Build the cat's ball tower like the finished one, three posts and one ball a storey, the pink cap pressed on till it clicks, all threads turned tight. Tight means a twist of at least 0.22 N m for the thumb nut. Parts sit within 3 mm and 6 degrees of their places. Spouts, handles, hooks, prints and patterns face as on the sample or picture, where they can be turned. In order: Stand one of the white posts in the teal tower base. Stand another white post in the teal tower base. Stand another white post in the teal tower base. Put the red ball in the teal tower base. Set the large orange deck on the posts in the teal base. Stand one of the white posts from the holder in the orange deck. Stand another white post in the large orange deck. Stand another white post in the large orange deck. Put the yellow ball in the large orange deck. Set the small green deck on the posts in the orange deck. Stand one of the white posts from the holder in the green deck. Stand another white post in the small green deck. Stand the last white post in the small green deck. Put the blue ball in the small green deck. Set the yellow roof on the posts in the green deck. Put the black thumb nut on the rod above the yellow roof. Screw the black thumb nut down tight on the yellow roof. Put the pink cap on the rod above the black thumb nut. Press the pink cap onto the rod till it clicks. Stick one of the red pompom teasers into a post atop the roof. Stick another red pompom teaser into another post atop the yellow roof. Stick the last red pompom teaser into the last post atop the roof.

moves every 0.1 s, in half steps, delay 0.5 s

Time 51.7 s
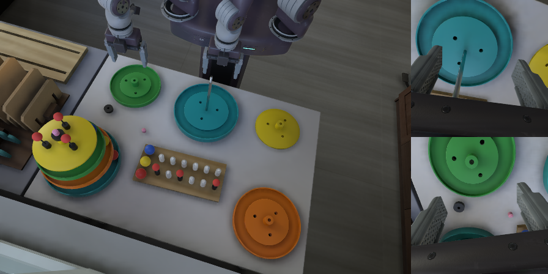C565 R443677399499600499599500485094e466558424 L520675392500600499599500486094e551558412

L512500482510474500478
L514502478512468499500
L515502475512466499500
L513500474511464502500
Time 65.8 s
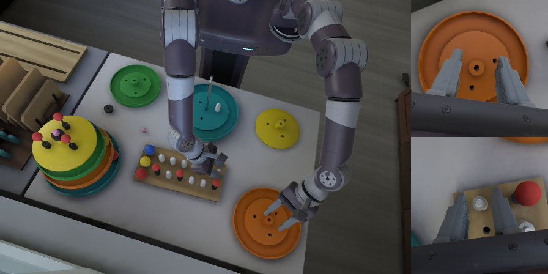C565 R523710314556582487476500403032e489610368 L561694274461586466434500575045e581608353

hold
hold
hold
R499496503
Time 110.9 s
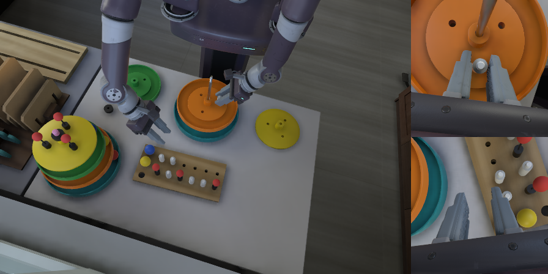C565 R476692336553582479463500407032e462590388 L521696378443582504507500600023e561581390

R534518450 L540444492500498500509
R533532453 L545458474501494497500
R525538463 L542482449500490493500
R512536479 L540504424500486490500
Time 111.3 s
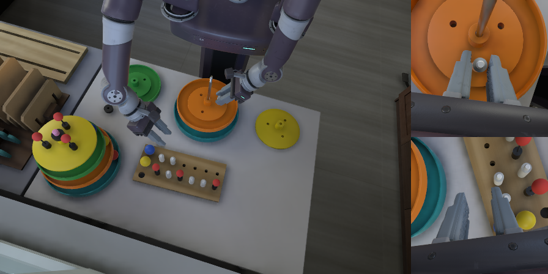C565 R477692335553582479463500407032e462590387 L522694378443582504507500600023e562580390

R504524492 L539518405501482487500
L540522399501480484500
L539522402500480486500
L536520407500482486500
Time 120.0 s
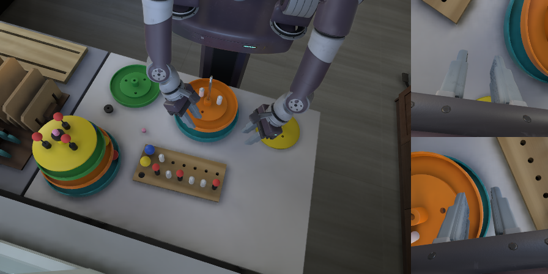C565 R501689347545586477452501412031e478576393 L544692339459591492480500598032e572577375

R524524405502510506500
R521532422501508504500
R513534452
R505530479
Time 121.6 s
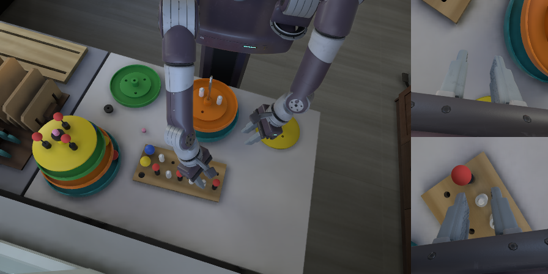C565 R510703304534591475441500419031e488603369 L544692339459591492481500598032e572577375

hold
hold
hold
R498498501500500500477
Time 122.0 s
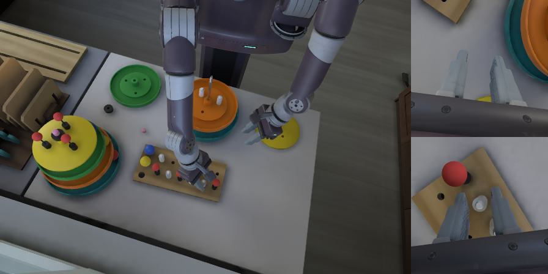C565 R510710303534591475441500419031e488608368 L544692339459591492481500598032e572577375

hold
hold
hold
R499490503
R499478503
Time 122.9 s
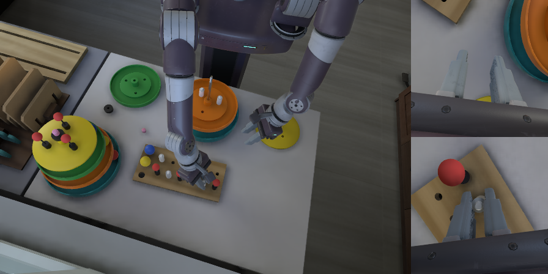C565 R510711303534591475441500419016e488610367 L544692339459591492481500598032e572577375

R497460541500476500500
R495474552500468500500
R495482559502462499500
R497484563502460499500
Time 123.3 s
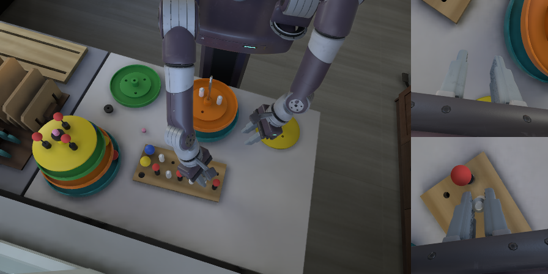C565 R510701304534590475441500419016e488603369 L544692339459591492481500598032e572577375

R496484564502462499500
R496484564503462501500
R494482562501460502500
R494484562500460500500
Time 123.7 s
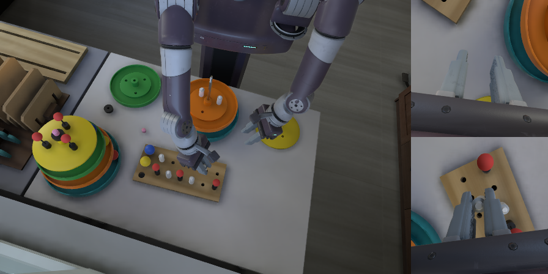C565 R510694312538590481457499410016e487594373 L544692339459591492481500598032e572577375

R493484563502460499500
R493484563502460499500
R493484563502460499500
R493484563500460500500
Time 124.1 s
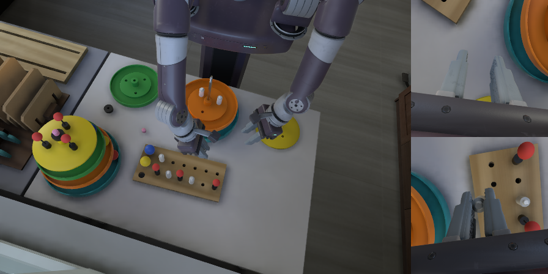C565 R509691325542591493483500401016e485588376 L544692339459591492481500598032e572577375

R493484563500462500500
R494484565503462501500
R493484563503460501500
R492484562502460499500
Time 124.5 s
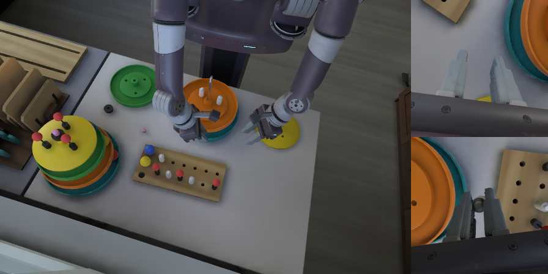C565 R507687337542591504511499401016e484583380 L544692339459591492481500598032e572577375

R495488559500464500500
R497498556500468500500
R504516551501476502500
R511538541503486501500
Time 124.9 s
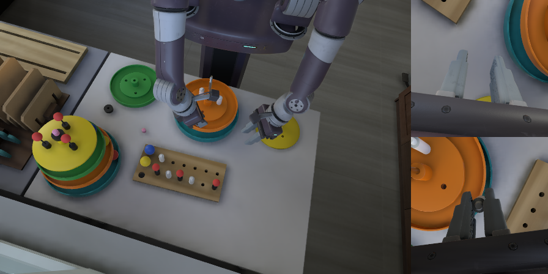C565 R506684350539591515538499407016e484578384 L544692339459591492481500598032e572577375

R514546531
R513538523500498500500
R509524516
hold
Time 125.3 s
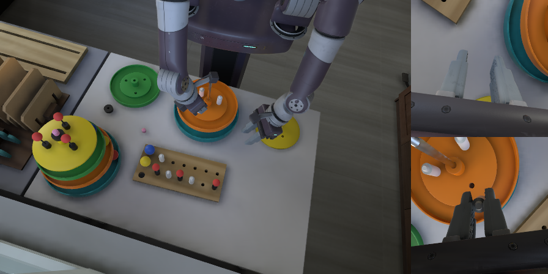C565 R505683361534591524559499419016e485574388 L544692339459591492481500598032e572577375

hold
hold
hold
hold
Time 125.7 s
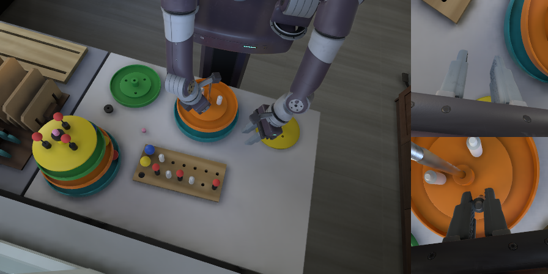C565 R508692367533591527563501422016e487578385 L544692339459591492481500598032e572577375

hold
R501502502
R502506503
R502508503
R501508502
R499508503
R499508503
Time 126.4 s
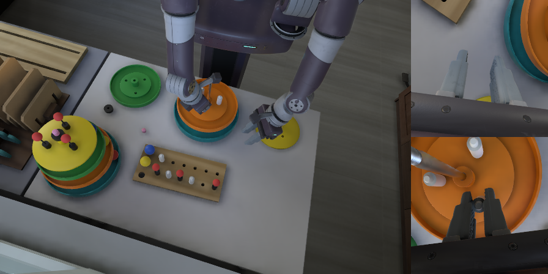C565 R508692368533591527563500422016e488579385 L544692339459591492481500598032e572577375

R498510501
R500510500
hold
R501502502
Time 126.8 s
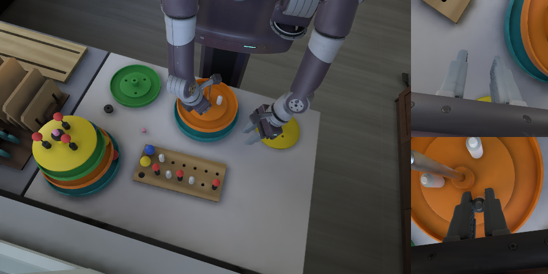C565 R509694368533591527563500422016e488580384 L544692339459591492481500598032e572577375

hold
hold
R500498500
hold
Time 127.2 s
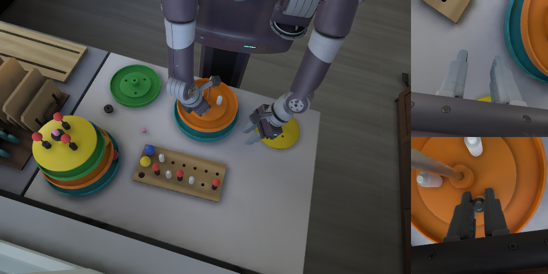C565 R509696368533591527563501422016e488582383 L544692339459591492481500598032e572577375

hold
hold
R499500503500500500510
R499500503500500500507
hold
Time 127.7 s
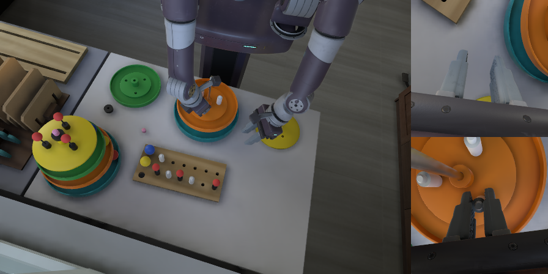C565 R509696368533591527563500422016e488582383 L544692339459591492481500598032e572577375

hold
hold
R500488500
R496476498499500498500
R486456487
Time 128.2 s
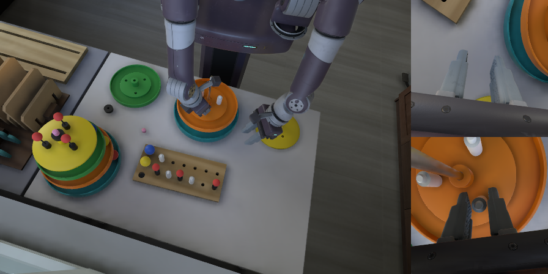C565 R508696368533591527563501422023e488582383 L544692339459591492481500598032e572577375

R474442477498500501525
R464448466498494504500
R458470461496486505500
R451494454493478507500
R445512453490472510500
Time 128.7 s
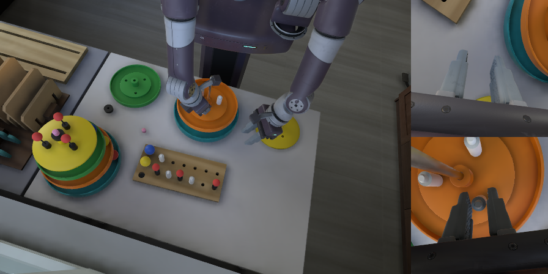C565 R508694367533591527563500422023e488580384 L544692339459591492481500598032e572577375

R441520451488468511500
R441522451486466512500
R441522451485466510500
R440522449484466509500
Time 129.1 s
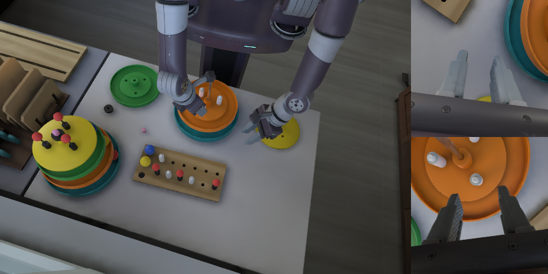C565 R501685361530592526566500425048e484576386 L544692339459591492481500598032e572577375

R442522448484466509500
R442520448484466509500
R442520448483466507500
R444522447482466505500
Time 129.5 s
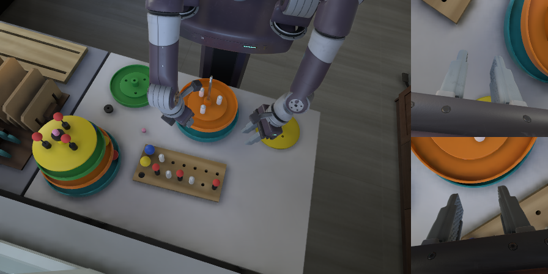C565 R490688350518595524581500441048e482581382 L544692339459591492481500598032e572577375

R444522447482466505500
R446520447481466504500
R454526454482470503500
R462534463487476502500
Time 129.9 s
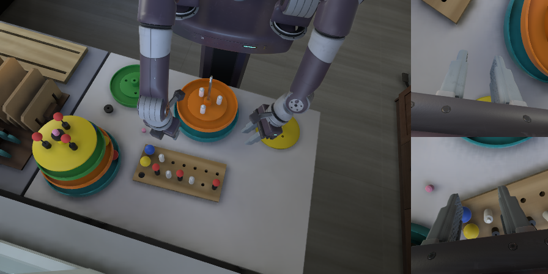C565 R477692339508598517592500462048e478586378 L544692339459591492481500598032e572577375

R474536477491484501500
R490534490
R499524498
hold
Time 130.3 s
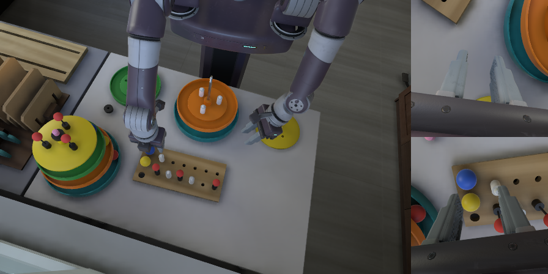C565 R465697328502600507599499485048e473592375 L544692339459591492481500598032e572577375

hold
hold
R499506503
R499514503
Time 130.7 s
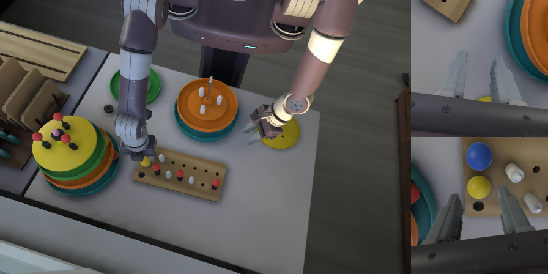C565 R460704322501600501600499498048e470599372 L544692339459591492481500598032e572577375

R501524504
R499530503
R499528503
R499520503
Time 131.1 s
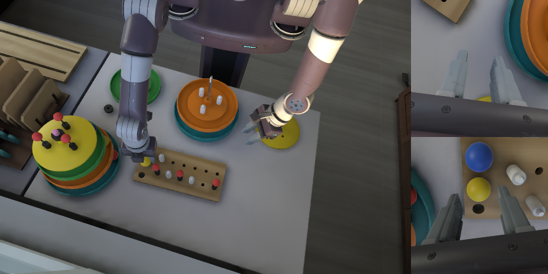C565 R460705322500600500600500497048e470600372 L544692339459591492481500598032e572577375

R501508502
R501502502
R501500502
R501500502500500500482
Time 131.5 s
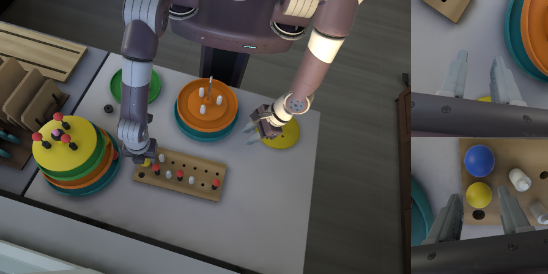C565 R459710322500600500600500497048e470604371 L544692339459591492481500598032e572577375

hold
hold
R499498503498500501493
R498494501
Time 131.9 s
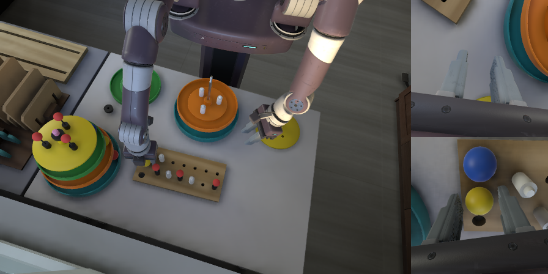C565 R459713323500600500600500497048e470606370 L544692339459591492481500598032e572577375

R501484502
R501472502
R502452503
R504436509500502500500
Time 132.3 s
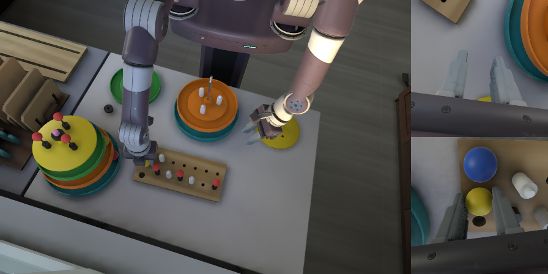C565 R460713323500600500600500497034e470606370 L544692339459591492481500598032e572577375

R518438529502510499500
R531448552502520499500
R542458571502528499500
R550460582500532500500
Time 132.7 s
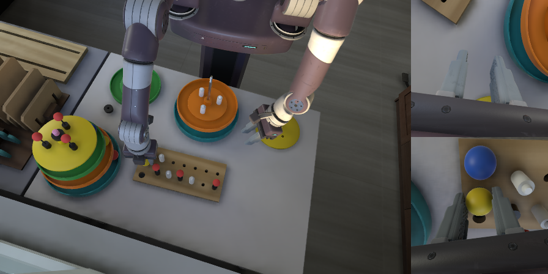C565 R460711323500600500600500497034e470604371 L544692339459591492481500598032e572577375

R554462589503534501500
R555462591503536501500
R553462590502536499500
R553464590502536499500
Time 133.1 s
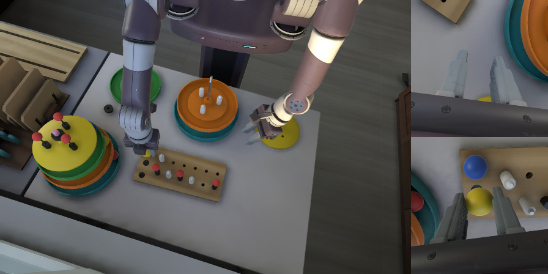C565 R463699328500600499600500490036e472592376 L544692339459591492481500598032e572577375

R553464590502536499500
R554464589502536499500
R554462592503534501500
R554462592503534501500
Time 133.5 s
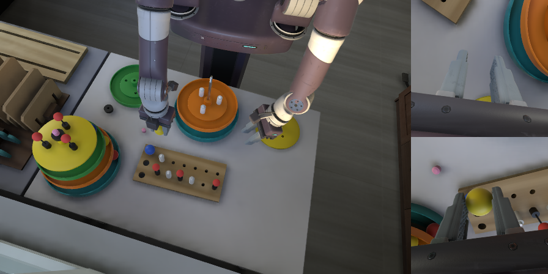C565 R474691345500600499594500467034e479577386 L544692339459591492481500598032e572577375

R554466589502536499500
R558470587502536499500
R564478585502536499500
R569488581502538499500
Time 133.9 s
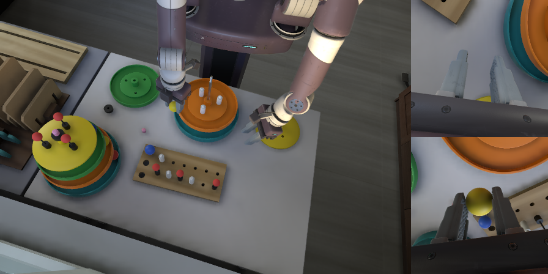C565 R485684363500600499583499444034e485566399 L544692339459591492481500598032e572577375

R576506571502536499500
R582524555502532499500
R577546534502526499500
R566562515501520497500
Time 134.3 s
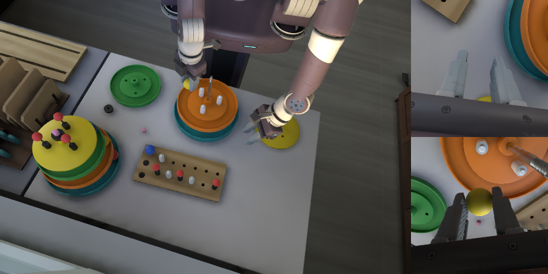C565 R496676381499600499566500425034e490558415 L544692339459591492481500598032e572577375

R543570506501512497500
R521568502
R507554503
R501538502
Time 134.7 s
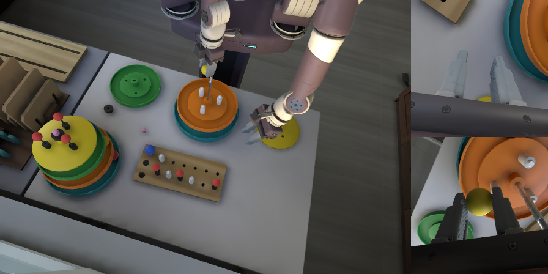C565 R512677395499600499545500411034e498557421 L544692339459591492481500598032e572577375

R501520502
hold
hold
hold
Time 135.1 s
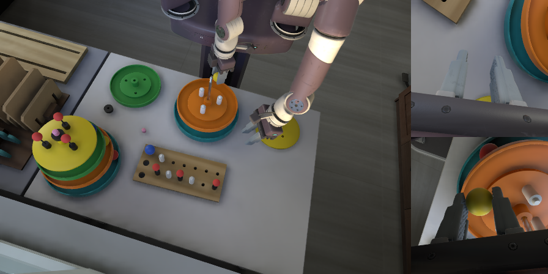C565 R522691397499600500536501407034e510567412 L544692339459591492481500598032e572577375

hold
hold
R498498501
hold
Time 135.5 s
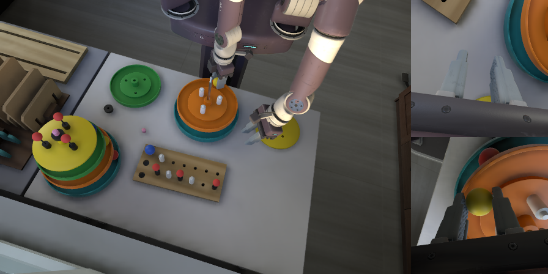C565 R522696397500600500536500407034e513571409 L544692339459591492481500598032e572577375

hold
hold
R499506503
R502514503
R504516502
R502512503
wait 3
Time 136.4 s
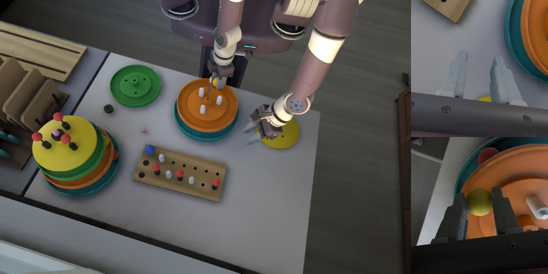C565 R522697397500600500536500407034e513571408 L544692339459591492481500598032e572577375

R498500501500500500510
hold
hold
hold
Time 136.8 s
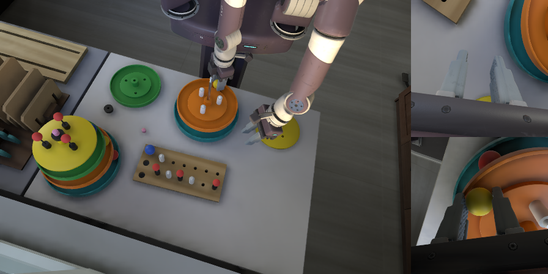C565 R523700397500600500536500407034e515574407 L544692339459591492481500598032e572577375

R499490503
R499478503
R497460502
R491440501501502497500
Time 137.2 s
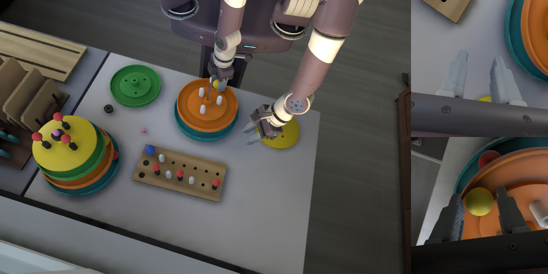C565 R522700397500600500536500407044e515574407 L544692339459591492481500598032e572577375

R471436501501504494500
R446452499505504489500
R420470497507506485500
R404484498507508483500
R398492500505508482500e418498508
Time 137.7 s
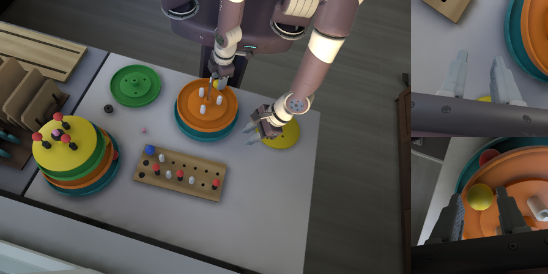C565 R522695397500600500536500407044e513570410 L544692339459591492481500598032e572577375

R398496500505508482500e426498488
R396502501506508484500e423502470 Le500500500
R396508504506508484500e419514471
R398514510506508484500
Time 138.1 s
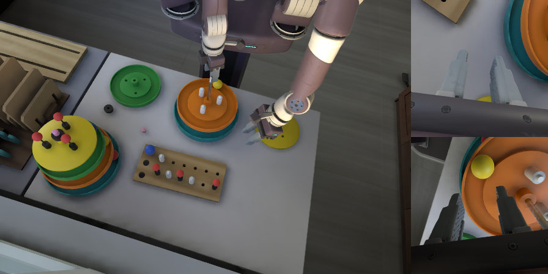C565 R512685396507600503534500406044e498562416 L544692339458591492481500598032e572577375

R398520515506508484500
R400526518506508484500
R402532519505508482500
R403536521505508482500
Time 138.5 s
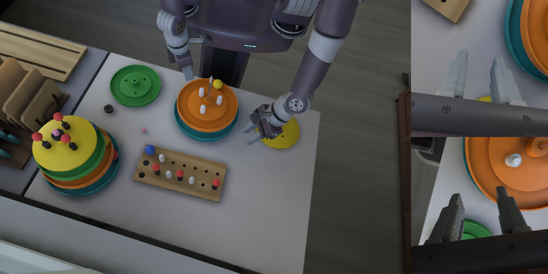C565 R490684396522598505528499404044e481562416 L544692339459591492481500598032e572577375

R402538524504508485500
R409542524504506488500
R424550521504506488500
R447550515502504492500
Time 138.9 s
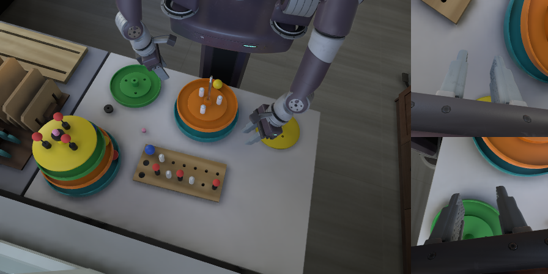C565 R469688398535593507522499403044e462568412 L544692339459591492481500598032e572577375

R474542508501502497500
R491528504
R499512503501500502500
hold
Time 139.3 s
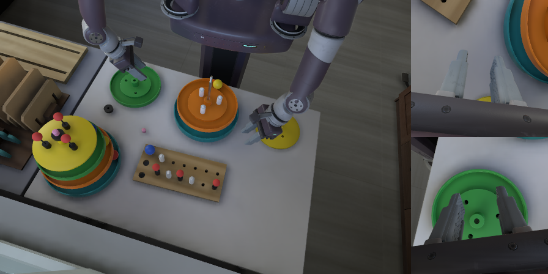C565 R449695403547588508517499401044e441580413 L544692339459591492481500598032e572577375

hold
hold
hold
hold
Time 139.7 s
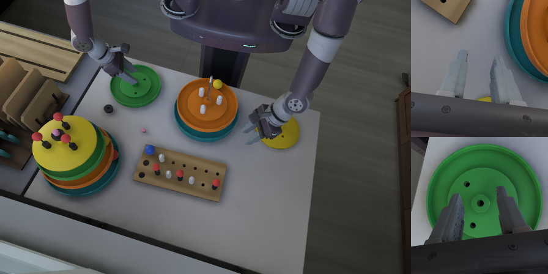C565 R442704405551585507515500401044e432589412 L544692339459591492481500598032e572577375

R504498502
hold
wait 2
R501514502
R499528503
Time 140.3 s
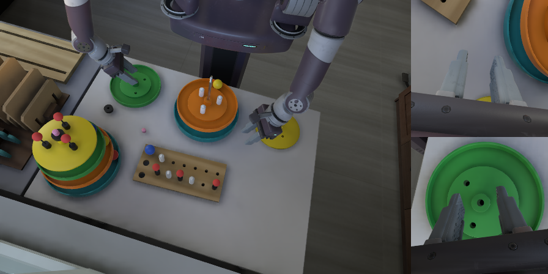C565 R442704405551586508515500401044e432590412 L544692339459591492481500598032e572577375

R498534501
R498532501
R499520503
R502508503
hold
